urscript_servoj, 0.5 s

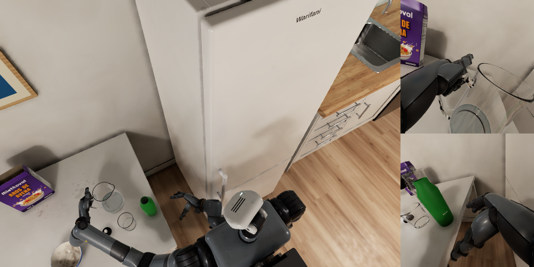R joints -3 13 -63 116 -25 -47 97, 385 166 827, 9 79 -60, 100 -10 1, 96, tips 17 -13 122, 29 106 123, 6 107 125, -18 107 121. L joints 17 33 37 75 76 -70 4, 612 510 889, 39 -77 -51, -91 -39 -12, 0, tips 68 -94 80, 25 -51 74, 6 -51 77, -14 -50 78. Torso joints 599. Camera -71 216 2217, 49 -23 -84, -47 -88 -4
servoj([-0.0522, 0.2259, -1.1064, 2.0192, -0.4389, -0.8159, 1.6887]) # right
rq_move(0) # right
set_thumb([0.017, -0.013, 0.122]) # right
set_index([0.029, 0.106, 0.123]) # right
set_middle([0.006, 0.107, 0.125]) # right
set_ring([-0.018, 0.107, 0.121]) # right
servoj([0.2968, 0.5773, 0.6413, 1.3143, 1.3295, -1.2208, 0.0721]) # left
rq_move(255) # left
set_thumb([0.068, -0.094, 0.080]) # left
set_index([0.025, -0.051, 0.074]) # left
set_middle([0.006, -0.051, 0.077]) # left
set_ring([-0.014, -0.050, 0.078]) # left
set_torso([0.599])

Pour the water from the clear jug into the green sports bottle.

servoj([-0.0549, 0.2288, -1.1073, 2.0238, -0.4408, -0.8149, 1.6885]) # right
set_index([0.029, 0.106, 0.124]) # right
servoj([0.2961, 0.5908, 0.6453, 1.3628, 1.3247, -1.2386, 0.1321]) # left
set_thumb([0.066, -0.096, 0.079]) # left
set_index([0.025, -0.050, 0.072]) # left
set_middle([0.006, -0.051, 0.073]) # left
set_ring([-0.014, -0.049, 0.074]) # left
